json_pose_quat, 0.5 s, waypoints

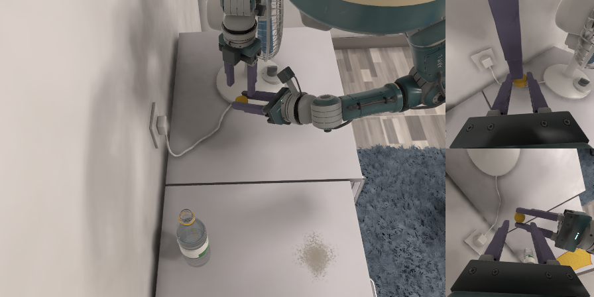R 301 91 1111, 0 0 -100, -81 59 0, 46. L 299 91 1061, 73 -54 -41, -60 -80 0, 30. Camera 303 762 1813, 5 -58 -82, -100 0 -6
{"right": {"position": [0.301, 0.091, 1.111], "rotation": [0.002, -0.453, 0.892, 0.000], "gripper": 0.046}, "left": {"position": [0.299, 0.091, 1.061], "rotation": [0.169, 0.797, -0.264, 0.516], "gripper": 0.030}}

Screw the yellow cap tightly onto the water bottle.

{"right": {"position": [0.300, 0.089, 1.060]}, "left": {"position": [0.298, 0.091, 1.060], "gripper": 0.000}}
